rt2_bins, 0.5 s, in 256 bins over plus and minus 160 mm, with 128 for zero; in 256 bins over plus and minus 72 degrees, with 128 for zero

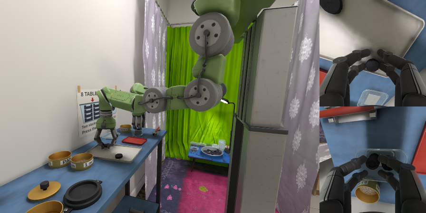R 497 -215 49, 1 -17 -99, -2 99 -17, 22, tips 18 -19 146, 18 19 146, -18 19 146, -18 -19 146. L 554 65 23, 0 0 -100, 91 43 0, 12, tips 18 16 146, 18 -12 144, -18 -22 147, -18 22 147. Base. Camera 99 698 338, 27 -95 -15, -96 -28 3

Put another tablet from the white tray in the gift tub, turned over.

0 125 149 163 154 128 128 206 128 127 128 128 129 128 128 128 128 128 127 128 117 122 168 109 142 139 231 128 128 128 128 128 128 128 128 128 128 128 128 128 128 128
